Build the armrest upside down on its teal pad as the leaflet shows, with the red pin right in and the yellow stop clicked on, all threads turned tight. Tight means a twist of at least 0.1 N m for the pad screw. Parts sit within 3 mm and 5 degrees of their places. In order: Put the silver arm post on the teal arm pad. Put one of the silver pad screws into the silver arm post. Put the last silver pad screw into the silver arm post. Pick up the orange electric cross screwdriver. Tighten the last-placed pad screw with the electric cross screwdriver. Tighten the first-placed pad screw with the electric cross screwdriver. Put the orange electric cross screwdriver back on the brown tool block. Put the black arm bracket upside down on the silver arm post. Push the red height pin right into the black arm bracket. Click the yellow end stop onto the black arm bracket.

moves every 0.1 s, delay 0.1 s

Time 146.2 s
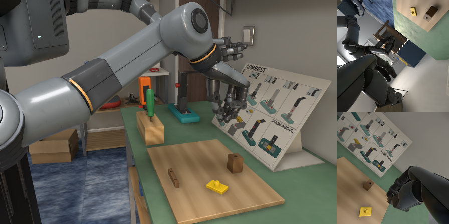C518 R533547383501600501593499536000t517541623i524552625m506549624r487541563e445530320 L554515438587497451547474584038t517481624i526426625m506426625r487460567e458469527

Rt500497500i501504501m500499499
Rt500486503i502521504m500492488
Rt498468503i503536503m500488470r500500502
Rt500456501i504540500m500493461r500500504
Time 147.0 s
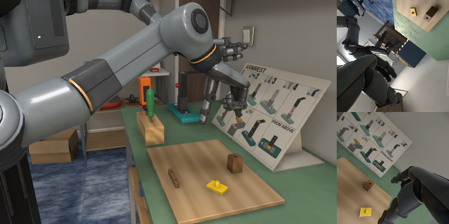C518 R533547383501600501593499536064t517490623i528600625m506543577r487540566e445530320 L554515438587497451547474584038t517481624i526426625m506426625r487460567e458469527

hold
Rt500501500i500501500
R500508500500498500500t500507502i499495500
R500518500500496500500t500512502i499490500
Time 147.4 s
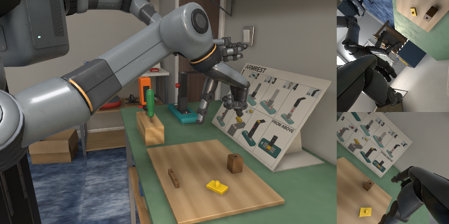C518 R533547383501600501593499537068t517488622i529601625m506544575r487541566e444530319 L554515438587497451547474584038t517481624i526426625m506426625r487460567e458469527

R499533500500493500500t500515500i499490499
R500545500499489500500t500513496i499491494
R500552500499488500500t500511491i499489487
R500553501500488500500t500512485i499488485
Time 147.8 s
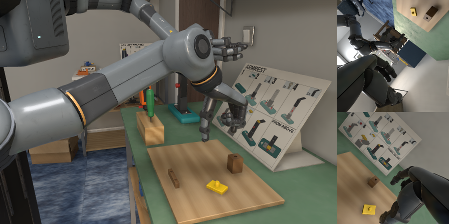C518 R533563383500600500588500548044t517505622i527587622m506544575r487541566e440531319 L554515438587497451547474584038t517481624i526426625m506426625r487460567e458469527

R499551501500489500500t501510491i500493494
R499547500500490500500t501510498i500493500m500500499r500500499
R499536500500493500500t500500498i500499498m500500501r500499500
R500523500t500501500i500498499m500499500
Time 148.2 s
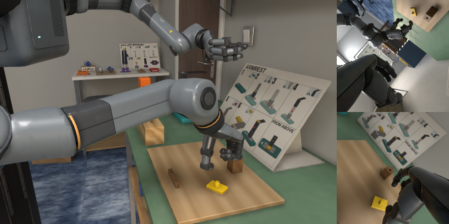C518 R533584384500600500579500561026t518517612i526576613m506544574r487541566e439533320 L554515438587497451547474584038t517481624i526426625m506426625r487460567e458469527

R500511500t500510497i499491496m500500498r500500498
Rt500499497i500501498m500501500r500500501
R500500500t500498497m500500501r500500501
hold
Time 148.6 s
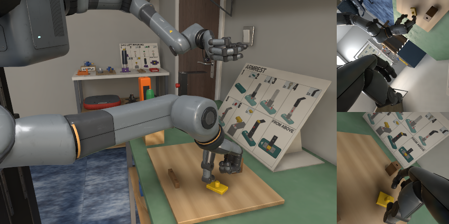C518 R533588384500600500578500562021t517521609i526572609m506544574r487540566e439533321 L554515438587497451547474584038t517481624i526426625m506426625r487460567e458469527

hold
R500501500
R500504500
R500506499
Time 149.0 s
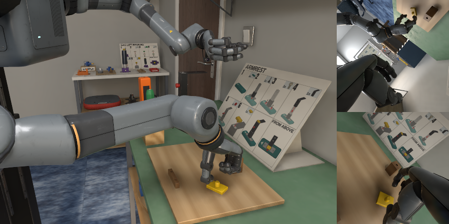C518 R533589384500600500579500562027t517516608i527576609m506544575r487540567e439534321 L554515438587497451547474584038t517481624i526426625m506426625r487460567e458469527

R500505499
R500505499
R500506499500501500500
R500506499
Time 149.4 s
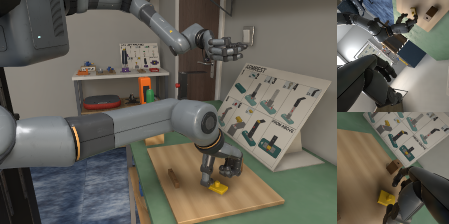C518 R533591383500600500579500562027t517516608i527576609m506544575r487540567e439534322 L554515438587497451547474584038t517481624i526426625m506426625r487460567e458469527

R500505500
R500505500
R500506499
R500506499
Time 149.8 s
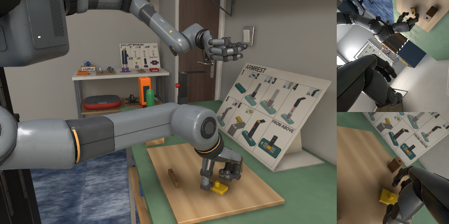C518 R533594383500600500579500561027t517516608i527576609m506544575r487540567e439535322 L554515438587497451547474584038t517481624i526426625m506426625r487460567e458469527

R500506500
R500505500
R500505500
R500506500
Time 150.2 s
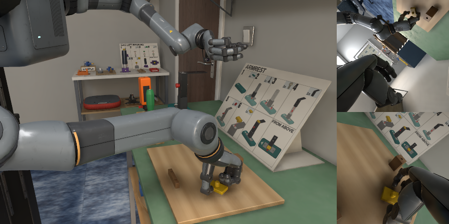C518 R533596383500600500579500561027t517516608i527576609m506544575r487540567e439535323 L554515438587497451547474584038t517481624i526426625m506426625r487460567e458469527

R500506500
R500505500
R499499500
hold
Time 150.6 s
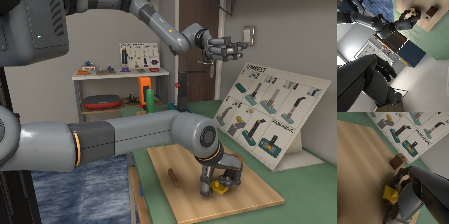C518 R533597383500600500579500561027t517516607i527576608m506544575r487540567e439535323 L554515438587497451547474584038t517481624i526426625m506426625r487460567e458469527

R501500500i500500501
hold
hold
hold
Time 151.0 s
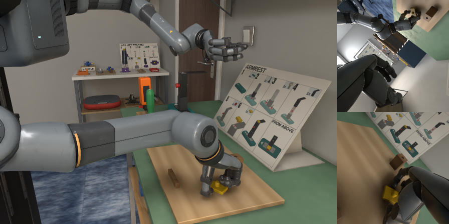C518 R533597383500600500579500561027t517516607i527576609m506544575r487540567e439535323 L554515438587497451547474584038t517481624i526426625m506426625r487460567e458469527

Rt500505500i500495500
R499501500
Ri500495500
R499500500t500503500i500495500
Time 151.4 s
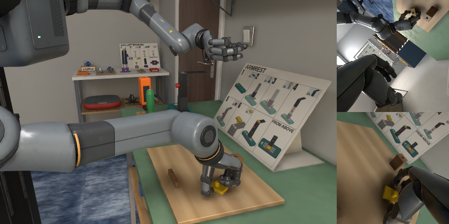C518 R533597383500600500579500561021t517520607i526572609m506544575r487540567e438535323 L554515438587497451547474584038t517481624i526426625m506426625r487460567e458469527

Ri500495500
Rt500502500i500495500
Rt500503500i500495500
Rt500500499i500499500m500500499
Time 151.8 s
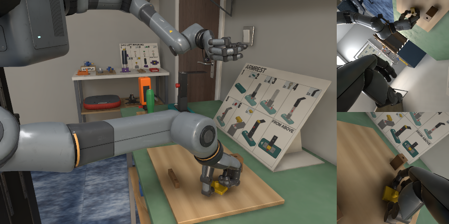C518 R533597383500600500579500561016t517522608i526567609m506544575r487540567e438535323 L554515438587497451547474584038t517481624i526426625m506426625r487460567e458469527

Rt501504499i500496498m500500497r500501498
Rt501507498i500493496r500500497
Rt501508498m500500497
R500496500t500509497i499490496m500500497r500500497
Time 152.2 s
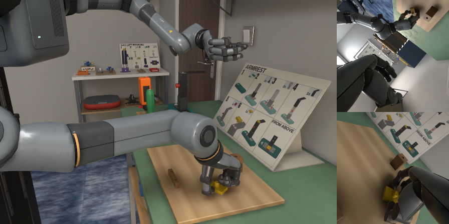C518 R533597383500600500579500561014t517524607i526566609m506544573r487540565e438535323 L554515438587497451547474584038t517481624i526426625m506426625r487460567e458469527

R500490500m500500497r500500497
R500485500t501508498m500500497r500500497
R500482500m500500497r500500497
R500485500
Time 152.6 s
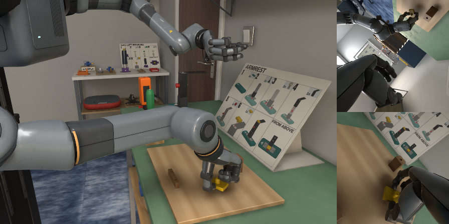C518 R533593383500600500579500561014t516525607i526566609m506544569r487540561e438534322 L554515438587497451547474584038t517481624i526426625m506426625r487460567e458469527

R500492500m500500497r500500497
hold
Rm500500497r500501498
hold
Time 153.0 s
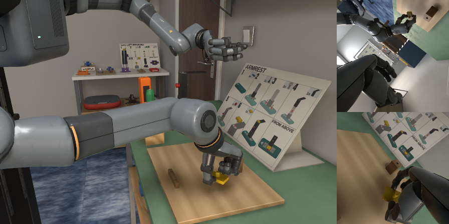C518 R533590383500600500579500561014t517525608i526566609m506544566r487540558e439534321 L554515438587497451547474584038t517481624i526426625m506426625r487460567e458469527

L499501499
Rm500501499r500501499 L494507494503501500500
L485518485508502500500
L475530476512504499500e502512499
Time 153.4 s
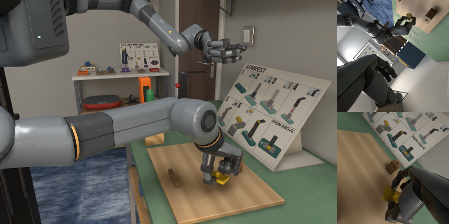C518 R533590383500600500579500561014t517525608i526566609m506545564r487542557e439534321 L551519435586500449548469582038t517481624i526426625m506426625r487460567e458470527

L465537470516506498500e502518500
L456540467520507496500
L449537465521508494500
L446530466521509492500
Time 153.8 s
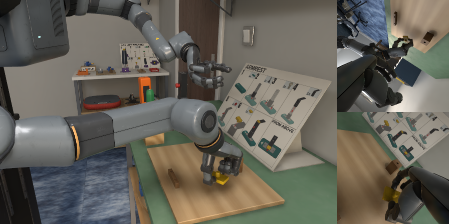C518 R533590383500600500579500561014t517525608i526566609m506545564r487542557e439534321 L533535420581510442553446565038t517481624i526426625m506426625r487460567e458479527

L446522470520510490500
L451513476519509488500e498521498
L457505481516507488500e496522499
L465499487513506489500e495520499
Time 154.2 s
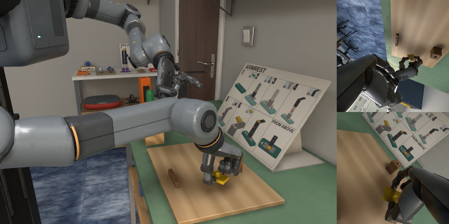C518 R533590383500600500579500561014t517525608i526566609m506545564r487542557e439534321 L512542409575514435549423540038t517481624i526426625m506426625r487460567e457489526

L474495492510504491500e496515499
L483495495506503494500e497511499
L491497497503501497500
hold
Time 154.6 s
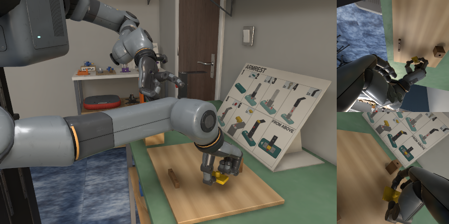C518 R533590383500600500579500561014t517525608i526566609m506545564r487542557e439534321 L504540406573514433543414529038t517481624i526426625m506426625r487460567e456494525

L500500500500500500500
L500500500
hold
hold
R499497500502501503500 L504501498t500498500i500501500m500502500
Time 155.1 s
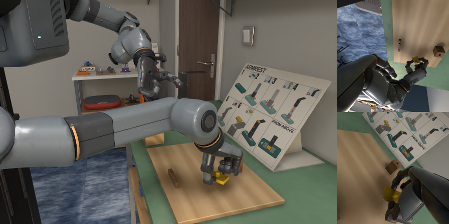C518 R533590383500600500579500561014t517525608i526566609m506545564r487542557e439534321 L504540406573514434543414529038t517481624i526426625m506426625r487460567e456494525

R499494501504502507500 L510502494t500496499i500502500m500502499
R500489502506503510500 L516504491t500490498i500504499m500505498r500500498
R499486503507504514500 L519505489t500497500i500501500m500502500r500501500
R498484503508504516500 L515504491t500495499i500503499m500503499r500500499
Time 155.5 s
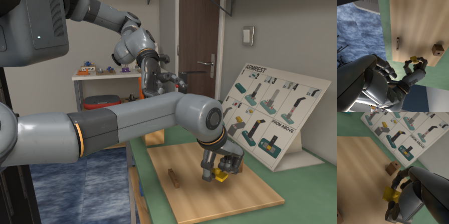C518 R532587384489599506581505559014t517525608i526566609m506545564r487542557e442532321 L509541403573514434543414529029t517475623i526429624m506430624r487460566e460495521

R498484503509504516500 L509502494t500504501i500500501m500499501r500500501
R498484503509504516500 L504501498
R497485504508504516500
R497485504508504516500
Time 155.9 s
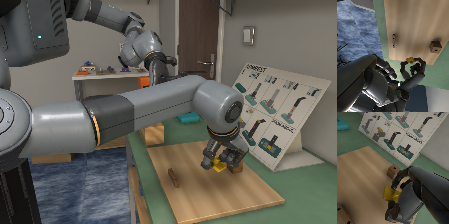C518 R530580386466592520581518555014t517525608i526566609m506545564r487542557e448530322 L513542401573514433543414529031t517477624i526429625m506429624r487460566e462495520

R498485504509504516500
R498485503509504516500t503508497r500501500
R498484503508504516500
R497485504508504516500
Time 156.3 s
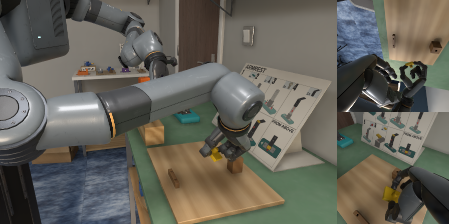C518 R528573388447578533579531553014t517525608i526566609m506545564r486542557e453528324 L513542401573514433543414529032t517477624i526429625m506429625r487460567e462495520

R497486504509504516500
R496486503509504516500
R497486503508504516500
R497486503508504516500
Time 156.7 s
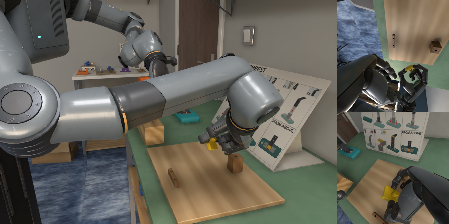C518 R527566390433559545573543553014t518525608i526566609m506545564r486543557e456527327 L513542401573514434543414529032t517477624i526429625m506429625r487460567e462495520

R496487504508504516500
R496486504509504515500
R496486504509504516500
R496487504508504516500
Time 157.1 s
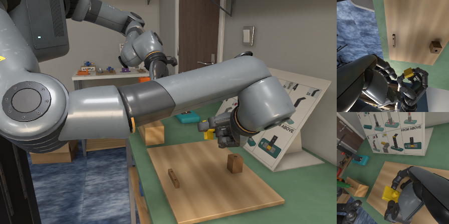C518 R525559392425536555565552555014t518525608i526566609m506545564r486543557e458527329 L513542401573514434543414529032t517477624i526429625m506429625r487460567e462495520

R496487504508504516500
R496486504509504516500
R495487504509504516500
R495487504508504516500
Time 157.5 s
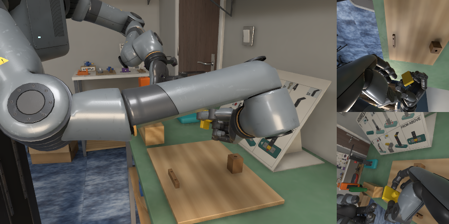C518 R523552394423510563555560558014t518525608i526566609m506545564r486543557e458528330 L513542401573514434543414529032t517477624i526429625m506429625r487460567e462495520

R495488504508504515500
R497490503506503511500
R498493502504502508500
R498496501503501505500
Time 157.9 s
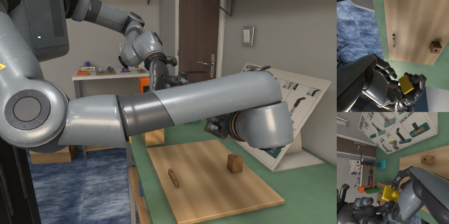C518 R521547395426489566546564562014t518525608i526566609m506545564r486543557e456530331 L513542401573514433543414529032t517477624i526429625m506429625r487460567e462495520

R499499500
R500500500500500500500
hold
hold
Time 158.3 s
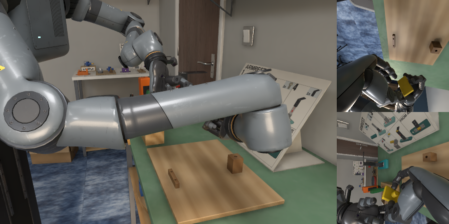C518 R521546395427486567544565562014t518525608i526566609m506545564r486543557e456530331 L513542401573514434543414529032t517477624i526429625m506429625r487460567e462495520

Rt500508497 L501501500
L504502500
L505503500
L505502500
L504502500500499499500
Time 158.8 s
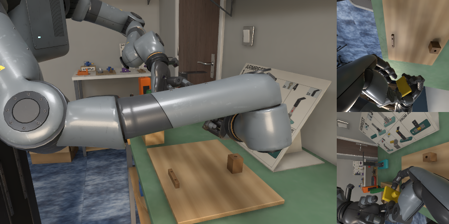C518 R521546395427486567544565562014t517525607i526567609m506545564r486543557e456530331 L514543401573514434543414529032t517477624i526429625m506429625r487460567e462495519

L505502501
L505503501
L504502500
L503502499
